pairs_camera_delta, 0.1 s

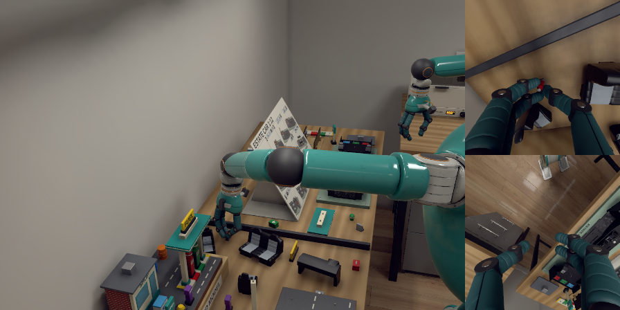R 643 -75 1642, 6 89 46, -94 21 -28, 40, tips 0 -29 145, 12 28 147, -12 28 147. L -17 239 1421, -8 90 43, 73 35 -59, 0, tips 0 7 145, 12 -12 148, -12 -5 145. Base. Camera 1688, -6 -89 -46

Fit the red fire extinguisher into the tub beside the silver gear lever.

R: position x=+0 y=+0 z=+0 grip=-1 thumb thumb_x=+0 thumb_y=+0 thumb_z=+0 index index_x=+0 index_y=+0 index_z=+0 middle middle_x=+0 middle_y=+0 middle_z=+0 | L: position x=-1 y=-13 z=-7 thumb thumb_x=+0 thumb_y=-6 thumb_z=-3 index index_x=+0 index_y=+9 index_z=-4 middle middle_x=+0 middle_y=+1 middle_z=+0
